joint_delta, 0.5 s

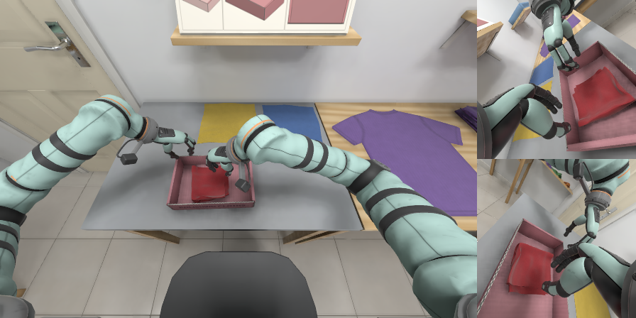R joints 64 28 -49 121 81 -99 54, 401 52 875, 0 0 -100, 44 90 0, 28, tips 13 19 105, 18 59 106, 3 60 105. L joints 44 61 -25 121 104 -85 15, 459 172 875, 0 0 -100, -44 90 0, 28, tips 13 -19 104, 18 -60 105, 3 -59 105. Torso joints 178. Base. Head 0 45. Camera 181 1 1280, 54 0 -84, 0 -100 0

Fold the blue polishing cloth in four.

R480578533515471470626501t500499500i500500500m500500500 L523485478506367491712501t500500500i500500500m500500500
